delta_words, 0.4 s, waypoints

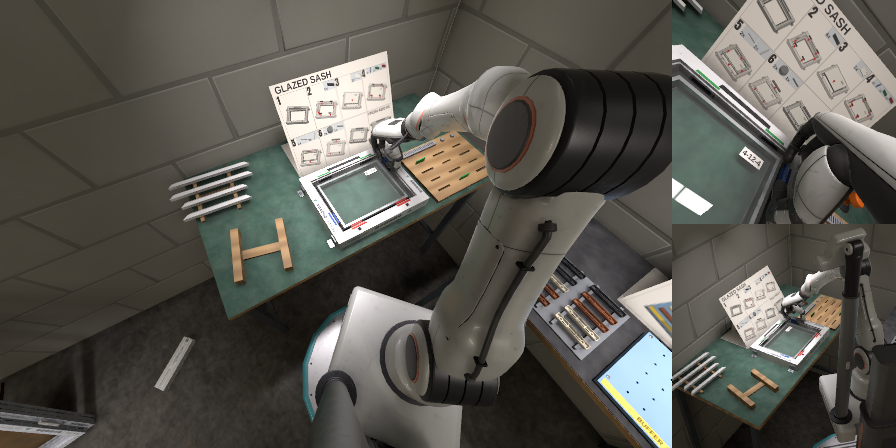R 172 647 614, 11 99 2, -51 4 86, 19, tips 24 37 155, 25 91 157, 9 64 89, -14 61 80, -31 59 72. Base. Camera 698, 0 87 48, 100 0 0

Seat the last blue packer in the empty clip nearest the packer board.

R right 1 down 6 near 1 tipaway 2 tipleft 4 close 15t501510497i501492497m500500500r500500500l501500500 B500500500
